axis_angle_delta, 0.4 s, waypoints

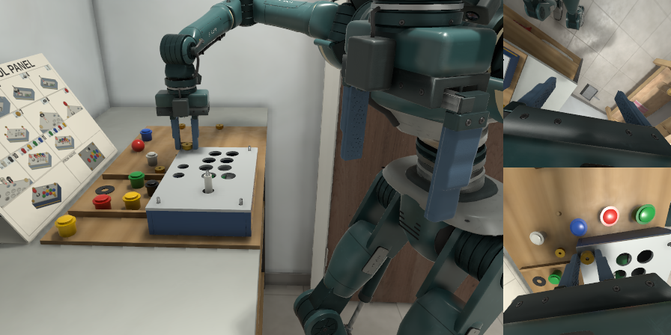R 423 -292 81, 0 0 -100, -95 31 0, 29. L 335 289 256, 0 0 -100, 0 100 0, 110. Base. Camera 546 537 401, -29 -86 -42, -95 32 -1

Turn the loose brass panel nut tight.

right position: 0.0 0.0 0.0; rotation: 0.00 0.00 1.00 49.8
left position: 0.0 0.0 0.0
